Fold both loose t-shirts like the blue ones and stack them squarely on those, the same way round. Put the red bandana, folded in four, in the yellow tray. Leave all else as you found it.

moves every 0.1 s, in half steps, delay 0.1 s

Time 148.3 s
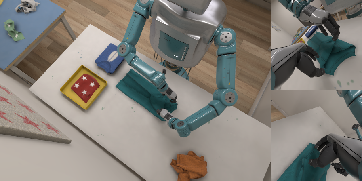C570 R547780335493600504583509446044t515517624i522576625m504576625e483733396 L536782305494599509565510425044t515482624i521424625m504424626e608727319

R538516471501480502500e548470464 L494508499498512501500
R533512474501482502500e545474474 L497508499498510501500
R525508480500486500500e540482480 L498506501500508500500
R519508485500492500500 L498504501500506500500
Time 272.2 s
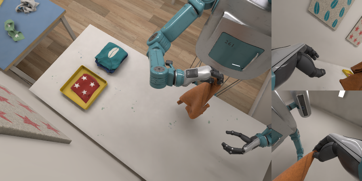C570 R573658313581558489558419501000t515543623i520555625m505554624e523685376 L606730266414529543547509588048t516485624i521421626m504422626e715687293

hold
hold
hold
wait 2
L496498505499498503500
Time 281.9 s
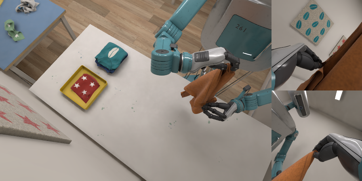C570 R573628313581558489558419501000t515543623i520555625m505554624e532659371 L572691297404500530529527592000t514461625i521451625m505451625e692698327

R500460500e506460498 L500460500e500458500
R500458500e506460498 L500458500e500458500
R500458500e505460497 L500458500e500458500
R500460500e506460498 L500460500e500458500
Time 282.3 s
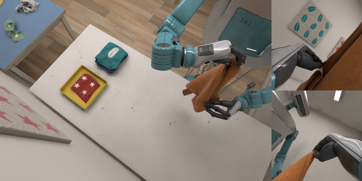C570 R573619313581558489558419501000t515543623i520555625m505554624e533651370 L572682297404500530529527592000t514461625i521451625m505451625e692689327

R500458500e506460498 L500460500e500458500
R500458500e506460498 L500460500e499458498
R500458500e505460497 L500458500e500458500
R500458500e505460497 L500458500e500458500
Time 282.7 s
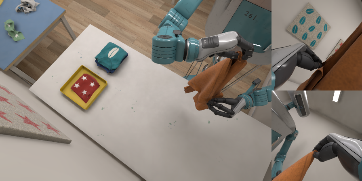C570 R573611313581558489558419501000t515543623i520555625m505554624e535642370 L572673297404501530529527592000t514461625i521451625m505451625e692680327

R499458498e505460497 L500458500e500458500
R499460498e506462498 L500460500e500458500
R500460500e506462498 L500460500e500458500
R501458502e506460498 L500456500e500458500
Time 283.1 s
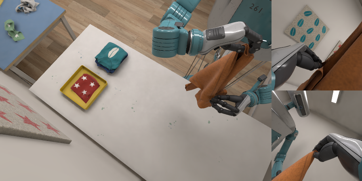C570 R573602313581558489558419500000t515543623i520555625m505554624e536634369 L572664297404501530529527592000t514461625i521451625m505451625e692671327

R500456500e505460497 L500456500e500458500
R500460500e505462497 L500460500e500458500
R500462500e506464498 L500464500e501458497
R500466500e506466498 L500466500e501458497
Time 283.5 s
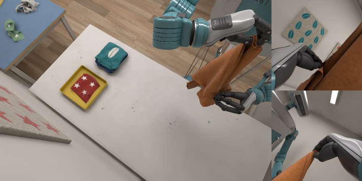C570 R573593313581558489558419500000t515543623i520555625m505554624e537626369 L572656297404500530529527592000t514461625i521451625m505451625e692662327

R500472500e509470499 L500472500e499458496
R500480500e509480499 L500482500e501470497
L500492500e500488500
hold
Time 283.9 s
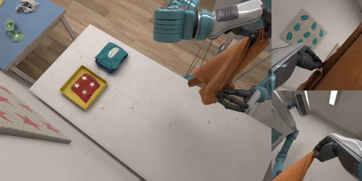C570 R573588313581558489558419501000t515543623i520555625m505554624e538621368 L572651297404501530529527592000t514461625i521451625m505451625e692656327

L500498500
hold
hold
R500498500
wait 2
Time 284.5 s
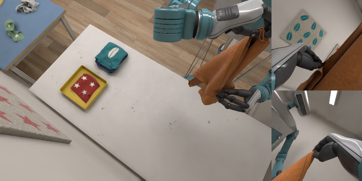C570 R573588313581558489558419501000t515543623i520555625m505554624e538621368 L572650297404500530529527592000t514461625i521451625m505451625e692656327

hold
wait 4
R501504502498498501500 L499500498497502499500
R501508502497496502500e495498503 L498500497496504498500
R501514502494494506500e489494505 L496502493494506494500
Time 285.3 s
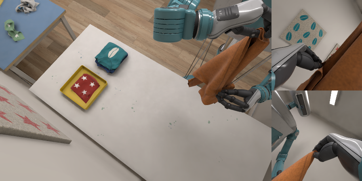C570 R573589314581558489559419502000t515543623i520555625m505554624e538621368 L572651296405502531530528591000t514461625i521451625m505451625e692655325

R502518503494494509500e488492503 L495502492491506494500
R503522505492490513500e487490506 L492504488488508493500
R504526507490488514500e484486505 L492504488487510492500
R506530506490488514500e483486506 L493504485485512488500
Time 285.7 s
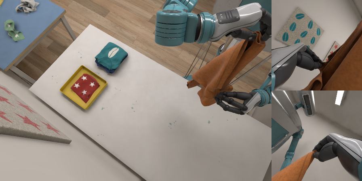C570 R573594315576564491565425511000t515543623i520555625m505554624e535619370 L570652295407509536537533587000t514461625i521451625m505451625e692651316

R506532506491488515500e483486506 L493504485485512488500
R504532507489488517500e484486505 L491506487483512489500
R504530507488486515500e486484504 L491506487483512489500
R504532507488486515500e494490502 L490504485485512488500
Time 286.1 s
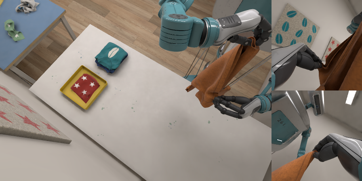C570 R574601316570571492571434523000t515543623i520555625m505554624e532616371 L569653292412521542547540579000t514461625i521451625m505451625e691642305

R504532507489488517500e499494498 L490504485485512488500
R506532506489488517500e496492501 L491504487483512489500
R506530506490488514500e489488502 L491504487483512489500
R504530507490486514500e487486506 L491506487485512488500
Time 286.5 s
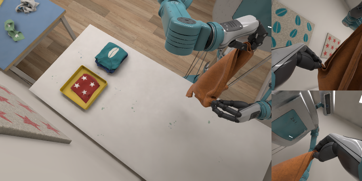C570 R575608317562578492575444535000t515543623i520555625m505554624e531614371 L567655289418533546557544570000t514461625i521451625m505451625e687632296

R504532507489486517500e487484506 L490504488485510488500
R505532508489488517500e491490504 L490504488485510488500
R505532508488488515500e492492503 L490504488483512489500
R505530508488486515500e492488503 L491504487483512489500
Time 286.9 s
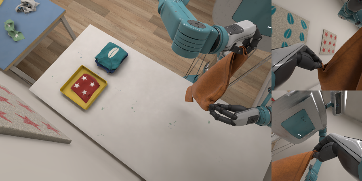C570 R576615319554584491577456547000t515543623i520555625m504554624e529612372 L565656286425545548566546560000t514461625i521451625m505451625e682623290

R504530507489488517500e494490502 L490506488485512488500
R506532506491488515500e494490502 L490506488485512488500
R506530506490488514500e491488504 L491504487486510490500
R504524507490490511500e492490503 L492504491487510492500
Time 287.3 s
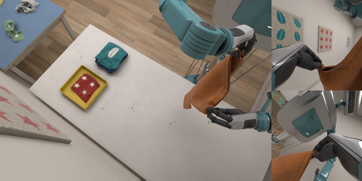C570 R577622320545589489576468557000t515543623i520555625m504554624e527610373 L563658284433555549574547549000t514461625i521451625m505451625e676615286

R503520505492492510500 L493504493490508492500
R502516503495494508500 L496502493491506494500
R502512503497494507500 L497502495494504494500
R501506502 L499500498496502498500
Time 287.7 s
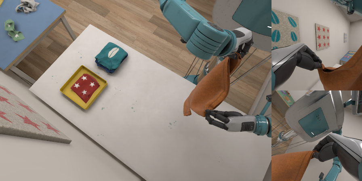C570 R577626321540591487575475562000t515543623i520555625m504554624e527610373 L562659282438562548578546542000t514461625i521451625m505451625e672610285

hold
hold
L500500500
hold
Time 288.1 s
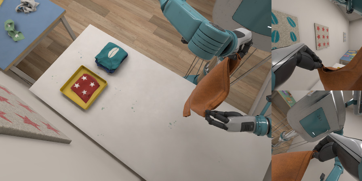C570 R577626321540591487575476562000t515543623i520555625m504554624e527610373 L562659282438562548578546542000t514461625i521451625m505451625e672610285

hold
hold
hold
hold
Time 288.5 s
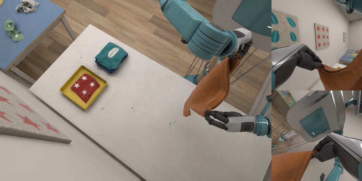C570 R577626321540591487575476562000t515543623i520555625m504554624e527610373 L562659282438562548578546542000t514461625i521451625m505451625e672610285

hold
hold
hold
hold
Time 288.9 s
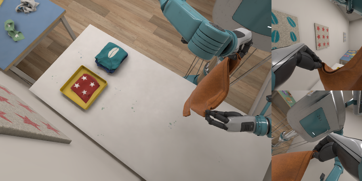C570 R577626321540591487575476562000t515543623i520555625m504554624e527610373 L562659282438562548578546542000t514461625i521451625m505451625e672610285

hold
hold
hold
hold
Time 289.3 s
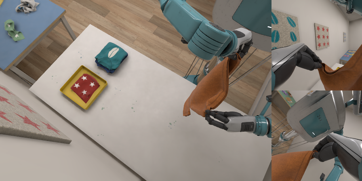C570 R577626321540591487575476562000t515543623i520555625m504554624e527610373 L562659282438562548578546542000t513461625i521451625m505451625e672610285

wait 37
R501504502498496501500 L499500498499502498500
R504508502498494504500 L497502499495504496500
R506514501497490507500 L494502499492506495500
R507518503497484509500e503488491 L493504497491506494500
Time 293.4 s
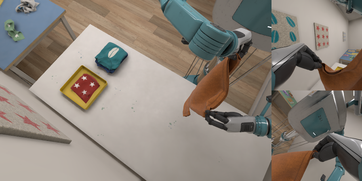C570 R578627321539591487573478564000t515543623i520555625m504554624e528610372 L562659282440564548580546539000t513461625i521451625m505451625e670608284

R508524505495480510500e501480490 L494504494487508492500
R508528505494478513500e502476489 L494504494485510488500
R509530503493476514500e506476487 L490504495482512488500
R510532505493474514500e506474484 L490506495482514488500
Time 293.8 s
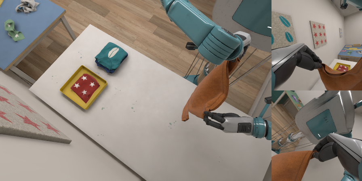C570 R579633322533594489564486575000t515543623i520555625m504554624e528605370 L561660281447572545585544530000t513461625i521451625m505451625e665603284

R509532506494474516500e507478486 L490506495482514488500
R509534506494474516500e512486482 L488504493482512488500
R512534507494472516500e514486484 L490504495482512488500
R512532507492472517500e512480485 L490506495482514488500
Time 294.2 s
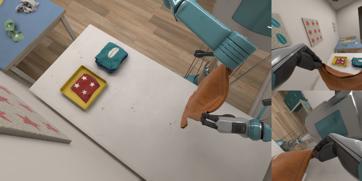C570 R581640323524597490549497587000t515543623i520555625m504554624e531602366 L559662279458582540591539516000t513461625i521451625m505451625e657598285

R512532507491472515500e514476481 L490506495482514488500
R512534507493474514500e514478484 L490506495481512486500
R510534508494474516500e518486484 L490506495481512486500e470488512
R510532508494474516500 L490506495482512488500e473498513
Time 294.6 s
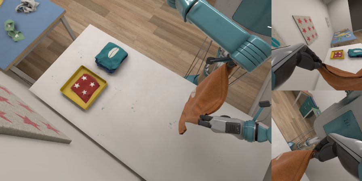C570 R583648325515598488531507595000t515543623i520555625m504554624e534597363 L557664278470590532595531502000t513461625i521451625m505451625e649594288

R510534505494474516500 L491508497482514488500e472500516
R512534507494472516500 L490506495482514488500e470504517
R512534507493472514500 L490506495482512488500e470502517
R510534508491474515500 L489508498482512488500e470502520
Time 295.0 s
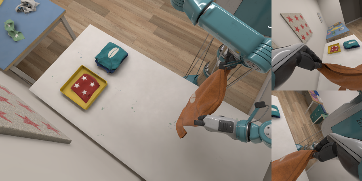C570 R585655326506599486510514599000t515543623i520555625m504554624e538598360 L556665276481596522597522489000t513461625i521451625m505451625e643595291

R510534508492474517500 L489506498482514488500e469506522
R510534508494474516500 L491506497482514488500e469510522
R512532507494474513500 L491508497483512489500e472512523
R509530506494476513500 L491508497483510489500e469514522
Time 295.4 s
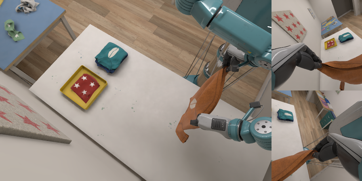C570 R587662328498598481489519598000t515543623i520555625m504554624e543600357 L554667275492599511597511478000t513461625i521452625m505451625e636597296

R509526506494480513500 L491506497486510490500
R506522506495484510500 L493506497487508492500
R505516504497486507500 L496504498491506494500
R504510502498490504500 L496500498495504496500
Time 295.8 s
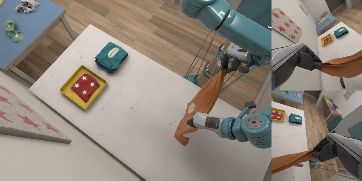C570 R588668328493597476473521594000t515543623i520555625m504555624e546601355 L553669274499600502596502471000t513461625i521452625m505451625e631599301

R503506501 L497502499496502498500
L500502500
R500500500
hold
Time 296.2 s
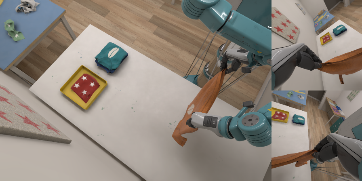C570 R588669329492597475470521593000t515543623i520555625m504555624e547601355 L552669274500600500595500469000t513461625i521452625m505451625e630600302

hold
E500501
E500512
E500536
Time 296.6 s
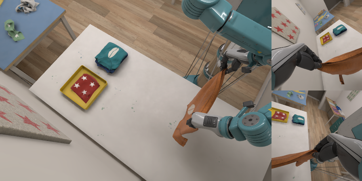C570 R588669329492597475470521593000t515543623i520555625m504555624e547601355 L552669274500600500595500469000t513461625i521452625m505451625e630600302

E500560
E500569
E500556
hold
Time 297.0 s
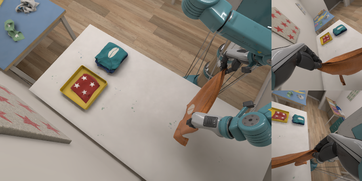C570 R588669329492597475470521593000t515543623i520555625m504555624e547601355 L552669274500600500595500470000t513461625i521452625m505451625e630600302

hold
hold
hold
hold
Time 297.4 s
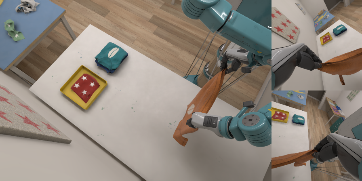C570 R588669329492597475470521593000t515543623i520555625m504555624e547601355 L552669274500600500595500470000t513461625i521452625m505451625e630600302

hold
hold
hold
hold
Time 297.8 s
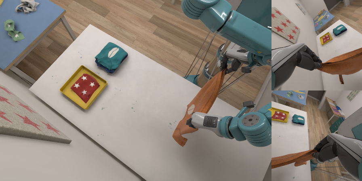C570 R588669329492597475470521593000t515543623i520555625m504555624e547601355 L552669274500600500595500470000t513461625i521452625m505451625e630600302

hold
hold
hold
hold
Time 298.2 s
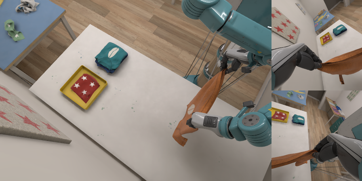C570 R588669329492597475470521593000t515543623i520555625m504555624e547601355 L552669274500600500595500470000t513461625i521452625m505451625e630600302

hold
hold
hold
hold
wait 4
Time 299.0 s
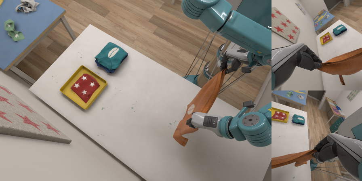C570 R588669329492597475470521593000t515543623i520555625m504555624e547601355 L552669274500600500595500470000t513461625i521452625m505451625e630600302

hold
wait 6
R500502500 L500502500
R500514500e501538504 L500514500e501524502
R500532500e499570510 L500532500e501544504
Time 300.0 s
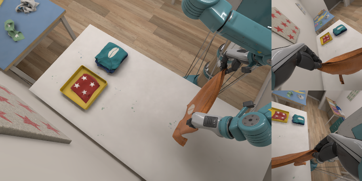C570 R588669328492597475470521593000t515543623i520555625m504555624e547604355 L552669274500600500595500469000t513461625i521452625m505451625e630601302

R498546501e502582511 L502548499e495556508
R500544500e503570508 L500544500e495548508
R500534500e503556505 L500534500e498538501
R500528500e502546503 L500528500e501530497
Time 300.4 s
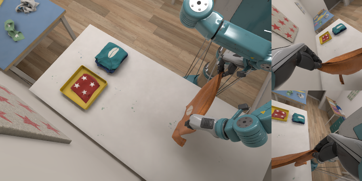C570 R588678328493597476470521593000t515543623i520555625m504555624e547619358 L552678274500600500595500469000t513461625i521452625m505451625e630612303

R500528500e502548503 L500526500e504530495
R500518500e501544502 L500516500e510522486
Re500526500 L500506500e509510485
R500500500499500503500
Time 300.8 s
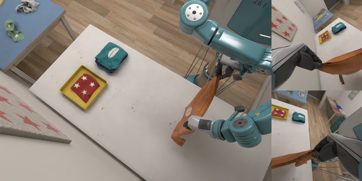C570 R588683329492597476470521593000t515543623i520555625m504555624e547627358 L552683274500600500595500469000t513461625i521452625m505451625e632616301

hold
hold
hold
hold
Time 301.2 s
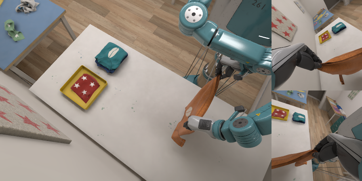C570 R588682328491597475470521593000t515543623i520555625m504555624e547627358 L552682274500600500595500470000t513461625i521452625m505451625e632616301

R500500500
hold
R500498500e497506499 L500498500e502504496
Re497510499 Le506504491
Re496514498 Le508504487
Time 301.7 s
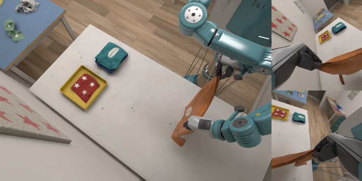C570 R588682329491597475470521593000t515543623i520555625m504555624e547628358 L552682274500600500595500469000t513461625i521452625m505451625e633616300

R500498500e495514496 Le510504486
Re495514496 Le510508486
Re494510494 Le510508486
Re495506492 Le508512487
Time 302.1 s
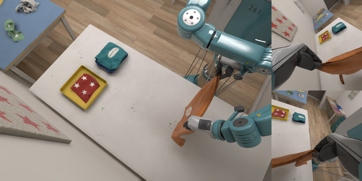C570 R588682329491597475470521593000t515543623i520555625m504555624e546631357 L552682274500600500595500470000t513461625i521452625m505451625e635618297

Re495506492 L500498500e510514489
Re495504492 Le508512490
Re495504492 Le506514491
Re496504493 Le507516493
